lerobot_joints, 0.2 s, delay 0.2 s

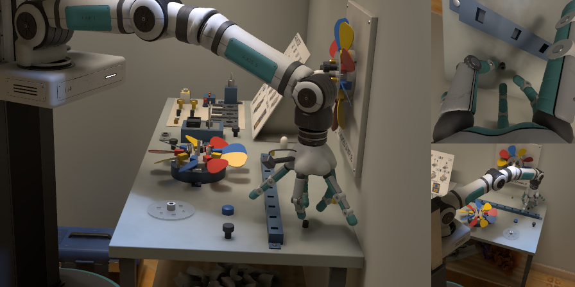R joints 6 75 36 3 69 -91, 800 -68 46, 0 5 -100, 11 99 5, 42, tips 0 -29 147, 113 -36 130, 17 23 147, -17 24 147, -113 -36 129. Torso joints 633. Camera 1183 -1358 614, -40 86 -31, 90 43 3
{"j1.pos": 6.3, "j2.pos": 75.4, "j3.pos": 36.2, "j4.pos": 3.1, "j5.pos": 68.5, "j6.pos": -91.3, "grip.pos": 26, "thumb_x.pos": 0.0, "thumb_y.pos": -28.9, "thumb_z.pos": 146.9, "index_x.pos": 112.6, "index_y.pos": -36.2, "index_z.pos": 129.6, "middle_x.pos": 16.9, "middle_y.pos": 23.1, "middle_z.pos": 147.0, "ring_x.pos": -17.1, "ring_y.pos": 23.5, "ring_z.pos": 146.5, "little_x.pos": -112.8, "little_y.pos": -36.4, "little_z.pos": 129.0, "t1.pos": 633.4}

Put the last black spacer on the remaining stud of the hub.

{"j1.pos": 6.4, "j2.pos": 78.0, "j3.pos": 34.8, "j4.pos": 3.2, "j5.pos": 67.4, "j6.pos": -91.5, "grip.pos": 15, "thumb_x.pos": 0.0, "thumb_y.pos": -18.6, "thumb_z.pos": 146.9, "index_x.pos": 112.6, "index_y.pos": -36.2, "index_z.pos": 129.8, "middle_x.pos": 10.4, "middle_y.pos": 14.8, "middle_z.pos": 147.2, "ring_x.pos": -12.2, "ring_y.pos": 17.0, "ring_z.pos": 146.6, "little_x.pos": -112.9, "little_y.pos": -36.4, "little_z.pos": 128.9, "t1.pos": 633.4}
